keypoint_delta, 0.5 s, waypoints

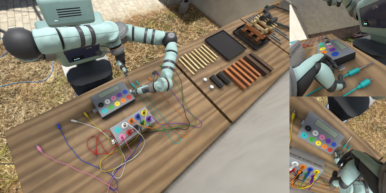R -14 546 393, 47 40 -78, 6 87 48, 11, tips 14 23 90, 14 56 92, 5 36 62. L 47 737 435, -33 81 48, 82 -1 57, 11, tips 14 -23 91, 14 -56 91, 5 -36 62. Base. Camera 1584, 12 88 46, 99 -14 0

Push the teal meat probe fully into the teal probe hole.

R500500500500504502500496498t500500500i500500500m500500500 L494508510502503495502503495t500500500i499500500m500500500 B500500500
